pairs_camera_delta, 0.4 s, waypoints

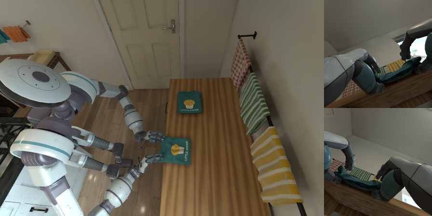R -9 352 1100, 98 -21 2, -10 -58 -81, 43, tips 22 26 153, 30 89 154, 6 90 155. L 5 240 1178, 94 21 -28, 11 58 80, 40, tips 22 -21 153, 30 -79 153, 6 -86 153. Base. Camera 1886, -12 -58 -81

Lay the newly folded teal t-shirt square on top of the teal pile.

R: position x=+0 y=+2 z=+4 grip=-12 thumb thumb_x=+0 thumb_y=+6 thumb_z=+0 index index_x=+0 index_y=-6 index_z=+0 middle middle_x=+0 middle_y=-8 middle_z=+0 | L: position x=+0 y=+2 z=+2 rotation rx=+0.0 ry=+0.3 rz=-0.3 grip=-24 thumb thumb_x=+1 thumb_y=-22 thumb_z=-4 index index_x=+0 index_y=+4 index_z=-1 middle middle_x=+0 middle_y=+5 middle_z=-1 | base forward=+0 left=+0 turn_left=+0.0
